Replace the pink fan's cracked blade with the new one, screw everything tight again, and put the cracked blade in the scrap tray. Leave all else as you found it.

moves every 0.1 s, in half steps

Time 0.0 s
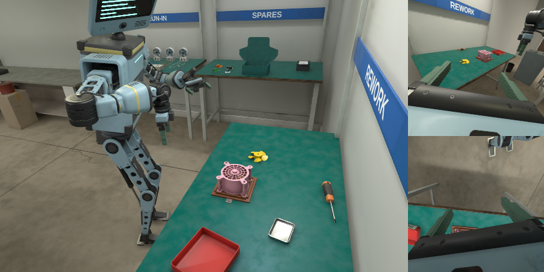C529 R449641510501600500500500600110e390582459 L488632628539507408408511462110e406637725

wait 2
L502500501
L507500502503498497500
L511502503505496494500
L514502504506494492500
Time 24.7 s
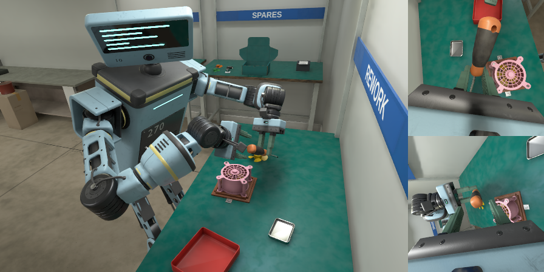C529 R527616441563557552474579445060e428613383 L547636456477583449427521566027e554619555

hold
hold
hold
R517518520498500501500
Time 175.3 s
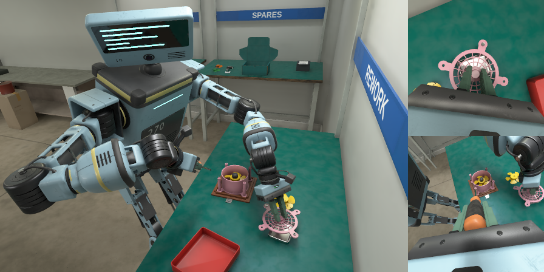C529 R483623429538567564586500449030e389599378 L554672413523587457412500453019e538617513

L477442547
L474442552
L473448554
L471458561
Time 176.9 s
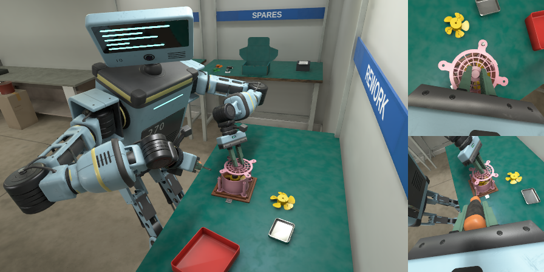C529 R483623429538567564586500449030e389599378 L525657472523587457411500454019e556614558

L469502562e502498539
L475500549e499500532
L483502534e500502521
L491500517
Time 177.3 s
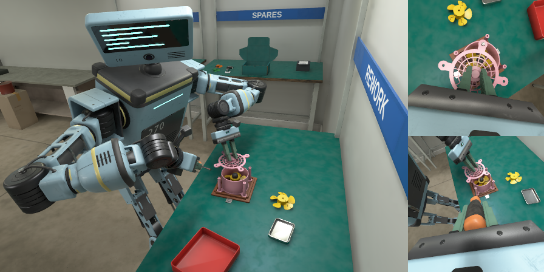C529 R483623429538567564586500449030e389598378 L520657482523587457411500454019e556614565

hold
hold
hold
L507504475
L512508450
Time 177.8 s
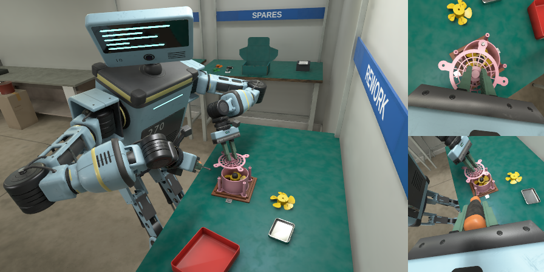C529 R483623429538567564586500449030e389599378 L520658480523587457411500454019e556614564

L510512445
L508514451
L506520473
L501522491
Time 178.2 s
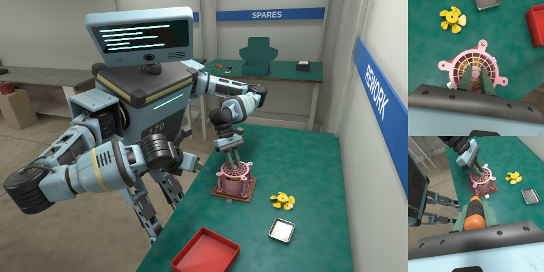C529 R483623429538567564586500449030e389599378 L522661470523588457411500454019e555617556

L500514500
hold
hold
L500504500
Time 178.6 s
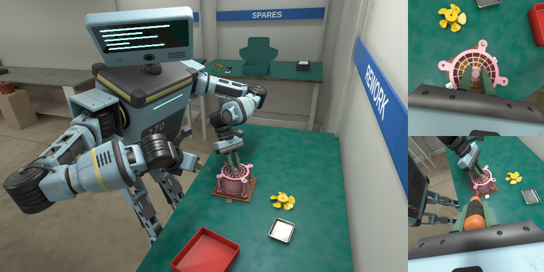C529 R483623429538567564586500449030e389599378 L522663470523587457411500454019e555618556

L500508500
L500510500
L500510500
hold
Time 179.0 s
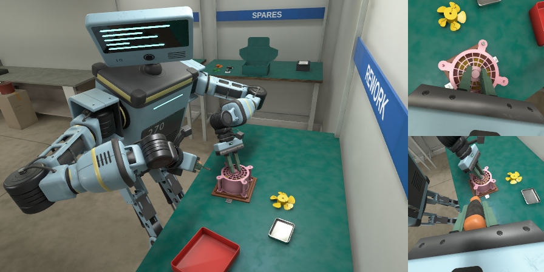C529 R483623429538567564586500449030e389599378 L522665470523587457411500454019e555619557

hold
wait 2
L500500500500500500521
L500496500
L499476502
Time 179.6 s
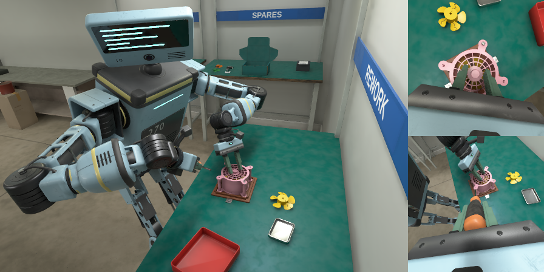C529 R483623429538567564586500449030e389599378 L522664471523587457411500454040e555619557

L503456510e509468503
L526456536e510462547
L551468566e506466594
L563476583e497468620
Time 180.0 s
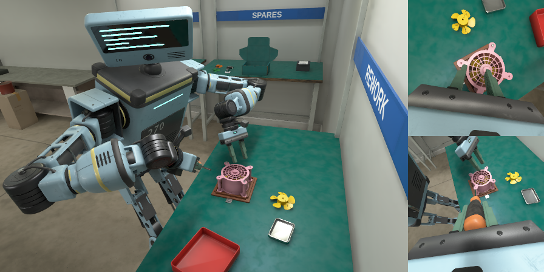C529 R483623429538567564586500449030e388598378 L529656480523587457411500454040e556612567

R502500506498496499500 L564480585e488468625
R510496520484482488500 L564484585500500500503e473472625
R520496538470466478500 L564492585500500500506e462472622
R525494549463458474500 L564504585e454474617
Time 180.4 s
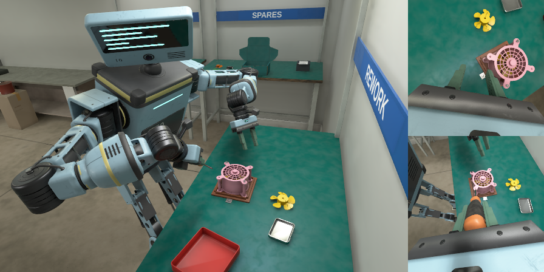C529 R486623434535572560593484466030e394598377 L543653498523587457411500454046e552606594

R526494551463456476500 L564512585501500502504e449476606
R525494549463454476500e575482500 L564514585e443476595
R523496549464452478500e577478506 L564512585500500500505
R524496551464452479500e581478511 L564512585
